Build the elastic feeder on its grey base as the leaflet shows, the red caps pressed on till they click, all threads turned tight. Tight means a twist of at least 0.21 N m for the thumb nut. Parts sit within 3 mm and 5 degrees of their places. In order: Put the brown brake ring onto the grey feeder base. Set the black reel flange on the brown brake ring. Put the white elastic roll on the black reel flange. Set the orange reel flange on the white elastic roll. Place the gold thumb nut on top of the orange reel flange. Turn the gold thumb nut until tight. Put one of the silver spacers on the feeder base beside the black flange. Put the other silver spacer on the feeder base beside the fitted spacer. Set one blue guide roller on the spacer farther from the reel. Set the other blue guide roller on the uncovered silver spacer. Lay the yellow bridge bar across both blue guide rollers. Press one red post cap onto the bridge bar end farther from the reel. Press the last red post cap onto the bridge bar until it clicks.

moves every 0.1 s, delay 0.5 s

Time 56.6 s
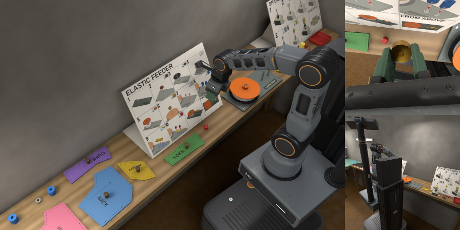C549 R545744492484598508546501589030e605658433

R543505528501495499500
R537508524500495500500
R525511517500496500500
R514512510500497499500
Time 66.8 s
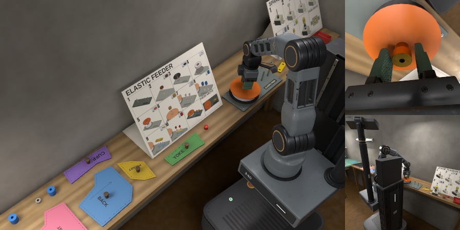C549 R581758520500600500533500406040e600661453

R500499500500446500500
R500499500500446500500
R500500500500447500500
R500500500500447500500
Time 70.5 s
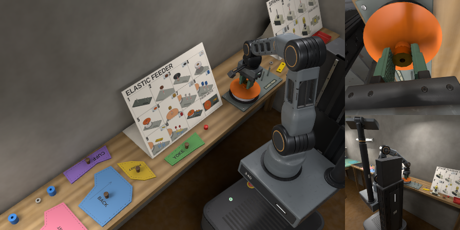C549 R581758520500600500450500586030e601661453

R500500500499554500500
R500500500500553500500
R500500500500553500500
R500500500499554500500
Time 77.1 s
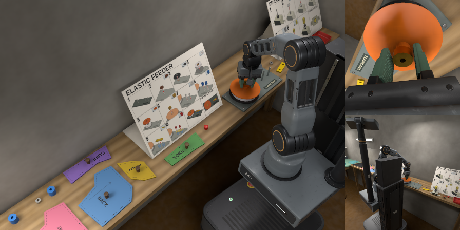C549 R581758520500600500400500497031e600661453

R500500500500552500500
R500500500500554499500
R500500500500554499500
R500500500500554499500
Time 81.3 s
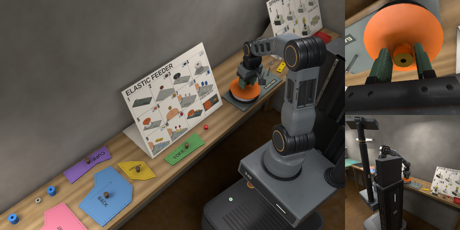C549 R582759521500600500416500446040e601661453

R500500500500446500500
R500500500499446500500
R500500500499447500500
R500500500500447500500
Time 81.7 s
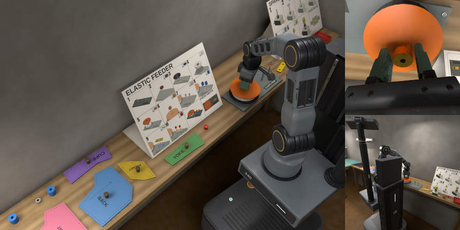C549 R582759521500600500473500404040e600661453

R500500499500446501500
R500500499500446501500
R500500500500447500500
R500500500500447500500
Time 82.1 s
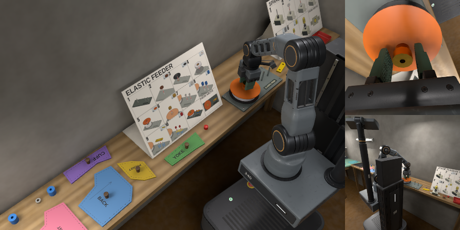C549 R582759521500600500561500420040e600662453

R500500500500446500500
R500500500500446500500
R500500500500446500500
R500500500500446500500
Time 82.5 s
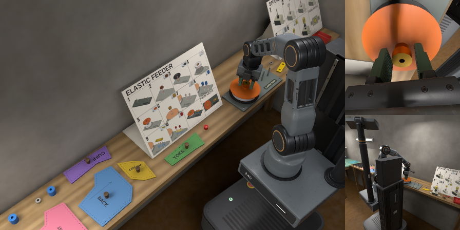C549 R582759520500600500599500490040e600661453

R500500500500447500500
R500500500500447500500
R500500500500446500500
R500500500500446500500
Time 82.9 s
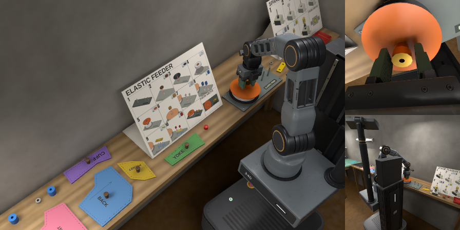C549 R582759520500600500581500558040e600661453

R500500500500446500500
R500500500500447501500
R500499500500446501500
R500499500500446500500
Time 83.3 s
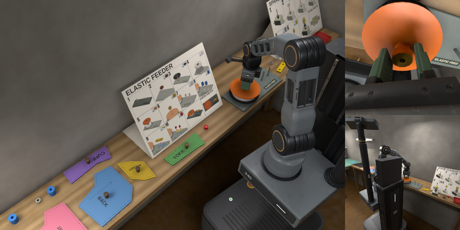C549 R582759520500600500513500599040e600661453

R500500500500447500500
R500500500500447500500
R500500500500458500500
R500500500500480500500
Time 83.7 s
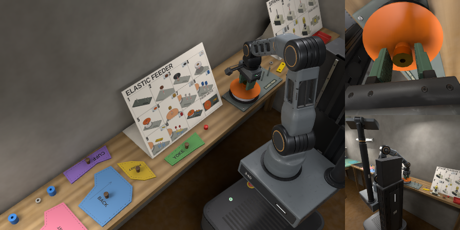C549 R582759520500600500436500577040e601661453

hold
hold
R500500500500500500460
hold
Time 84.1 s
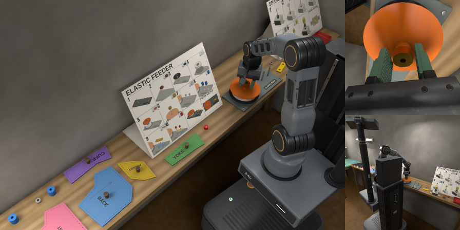C549 R582759520500600500400500508040e600661453

hold
hold
hold
hold
R501500500500513500500
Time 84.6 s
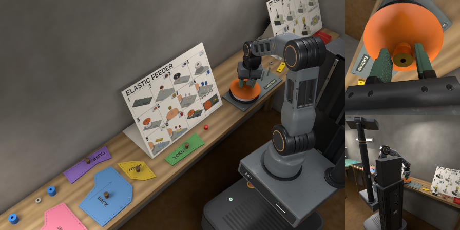C549 R582759521500600500400500498040e600661453

R501500500500534500500
R501500500500549500500
R501500500500554500500
R501500500500554499500
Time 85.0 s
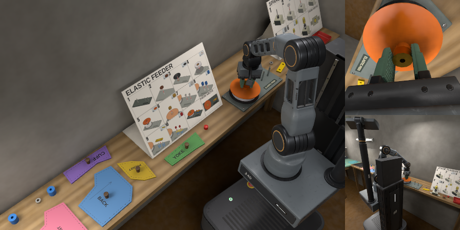C549 R581759521500600500400500498030e600662453

R501500500500554499500
R501500500500555499500
R501500500500555499500
R501500500500554499500
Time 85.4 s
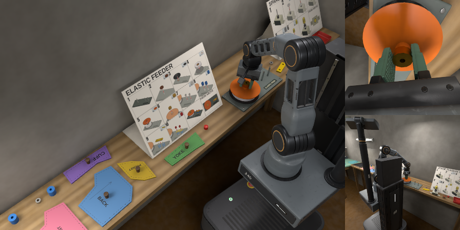C549 R581759520500600500413500550030e600661453

R501500500499554499500
R501500500499554499500
R501500500499554499500
R501500500500554500500
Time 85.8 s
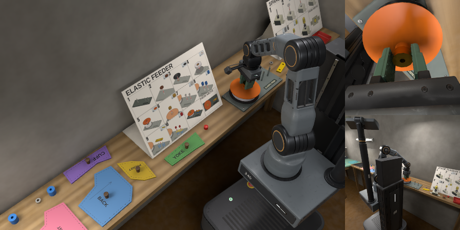C549 R581759520500600500488500599030e601661453

R501500500500554500500
R501500500500554500500
R501500500500554500500
R501500500500554500500
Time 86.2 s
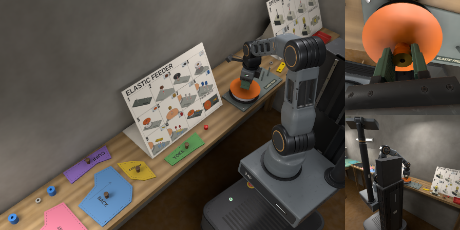C549 R581759520500600500565500576030e600661453

R501500500500554500500
R501500500499554500500
R501500500499554500500
R501500500500554499500
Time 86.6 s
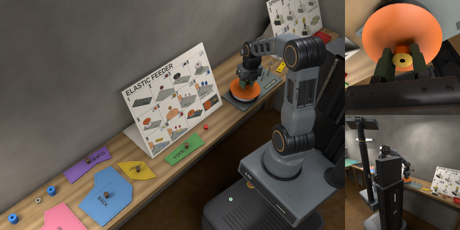C549 R581759520500600500600500504030e600661453

R501500500500554499500
R501500500500554499500
R501500500499554499500
R501500500499554499500
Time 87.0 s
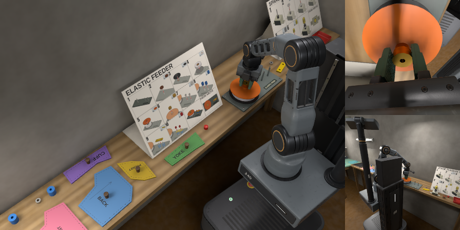C549 R581759520500600500578500438030e600661453

R501500500499554499500
R501500500499554499500
R501500500500553500500
R501500500500541500500
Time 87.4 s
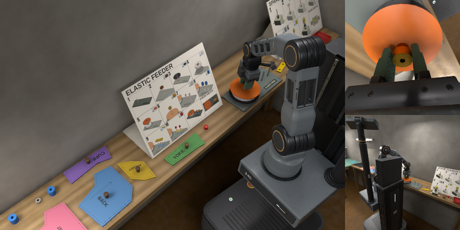C549 R581759520500600500497500400030e600661453

R501500500500520500500
hold
hold
R500500500
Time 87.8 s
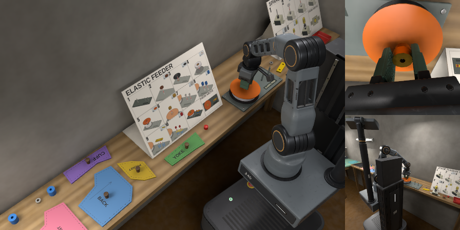C549 R581759520500600500432500427030e600662453

hold
hold
hold
R500500500500500500510
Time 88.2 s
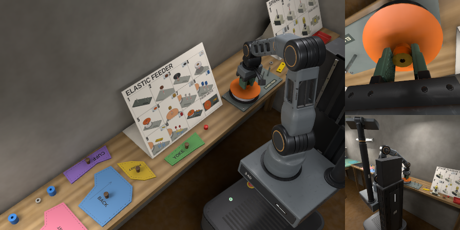C549 R581759521500600500415500448030e600662453

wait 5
R500500500500499500500
R501500500500482500500
R501500500500460500500
R500500500500449500500
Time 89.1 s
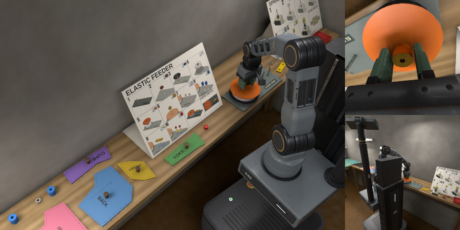C549 R581759521500600500415500448040e600662453

R500500500500447500500
R500500500500446500500
R500500500500446500500
R500500500500446500500
R500500500500446500500
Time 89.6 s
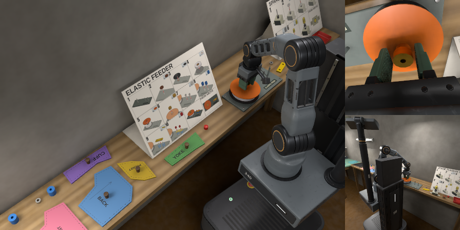C549 R582759521500600500450500413040e600662453

R500500500499446500500
R500500500499446500500
R500500500500447501500
R500500499500447501500
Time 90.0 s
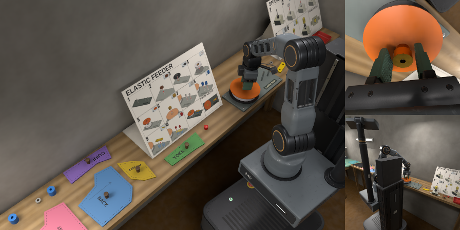C549 R582759521500600500520500402040e600662453

R500500499500446500500
R500500500500446500500
R500500500500446500500
R500500500500447500500
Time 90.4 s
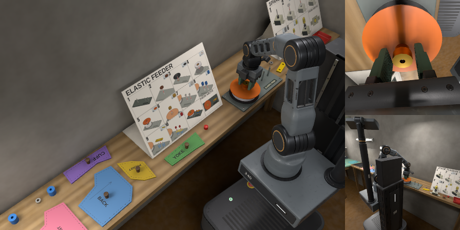C549 R582759521500600500590500457040e600662453

R500500500500447500500
R500500500500446500500
R500500500500446500500
R500500500500446500500
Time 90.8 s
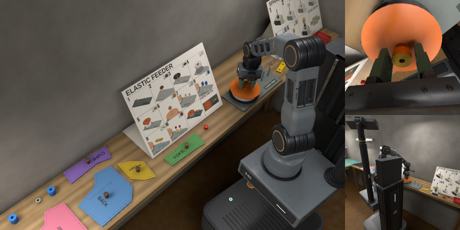C549 R582759520500600500593500537040e600662453

R500500500500447501500
R500499500500447501500
R500499500500446500500
R500500500500446500500
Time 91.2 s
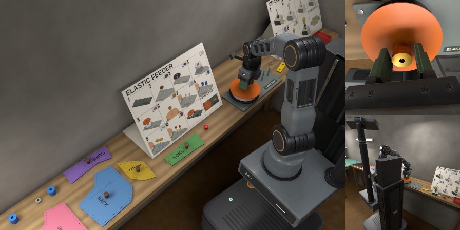C549 R582759520500600500545500589040e600662453

R500500500500446500500
R500500500500447500500
R500500500500447500500
R500500500500448500500
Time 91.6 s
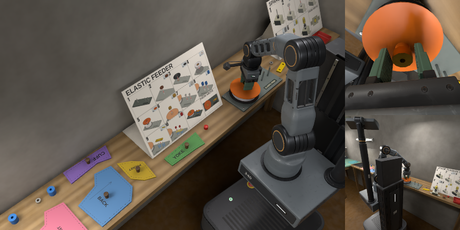C549 R582759520500600500466500594040e600662453

R500500500500465500500
R500500500500486500500
hold
R500500500500500501460
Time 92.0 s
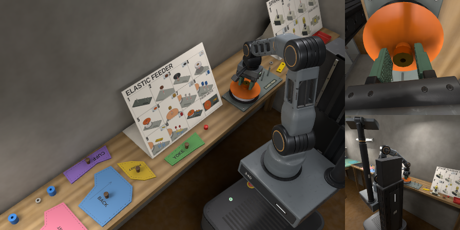C549 R582759520500600500408500539040e600662453

hold
hold
hold
hold
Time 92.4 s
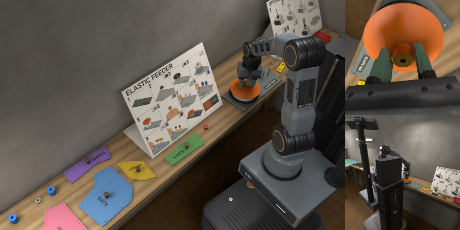C549 R582759520500600500400500498040e600662453

hold
hold
hold
R501500500500521499500
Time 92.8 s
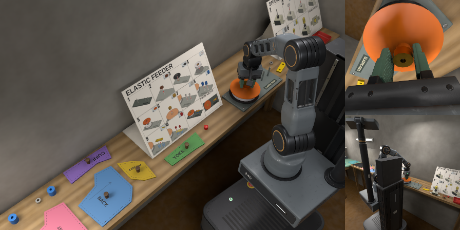C549 R581759520500600500400500498031e600662453

R501500500500542499500
R501500500500549499500
R501500500500550499500
R501500500500550499500
R501500500499549499500
R501500500499549499500
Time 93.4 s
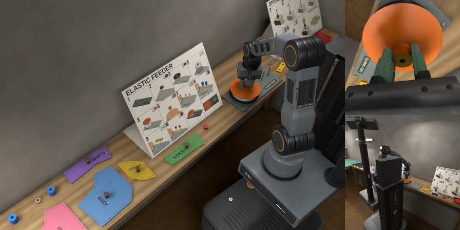C549 R581759520500600500404499529030e600662453

R501500500499550499500
R501500500499550499500
R501500500499549499500
R501500500499549499500
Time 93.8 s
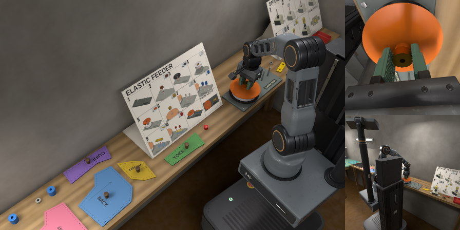C549 R581759520499600500450499587030e600662453

R501500500499550499500
R501500500499550500500
R501500500499547500500
R501500500499534500500
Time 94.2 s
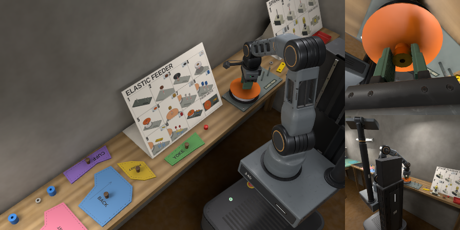C549 R581759520500600501514499599030e600661453

R501500500499521500500
R501500500500515500500
R501500500500514500500
R501500500500514500500
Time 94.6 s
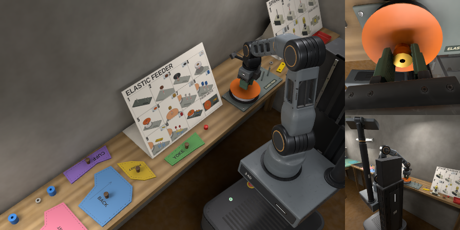C549 R581759520500600501578500563030e600662453

R501500500500513500500
R501500500500514500500
R501500500500514500500
R501500500500510500500
